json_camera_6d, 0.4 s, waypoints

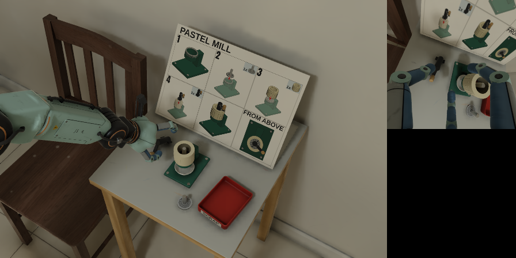R -95 23 1269, 41 10 90, 74 54 -40, 72, tips 0 -44 147, 38 22 147, -38 22 147. Base. Camera 1128, 0 -62 -79
{"arm": {"position": [-0.095, 0.023, 1.269], "rotation": [0.533, -0.833, -0.152, 0.738, 0.545, -0.398], "gripper": 0.072, "thumb": [0.000, -0.044, 0.147], "index": [0.038, 0.022, 0.147], "middle": [-0.038, 0.022, 0.147]}, "base": [0.000, 0.000, 0.000]}

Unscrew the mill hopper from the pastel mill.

{"arm": {"position": [-0.076, 0.021, 1.249], "rotation": [0.819, -0.555, -0.148, 0.463, 0.790, -0.403], "gripper": 0.072, "thumb": [0.000, -0.044, 0.147], "index": [0.039, 0.022, 0.147], "middle": [-0.038, 0.022, 0.147]}, "base": [0.000, 0.000, 0.000]}
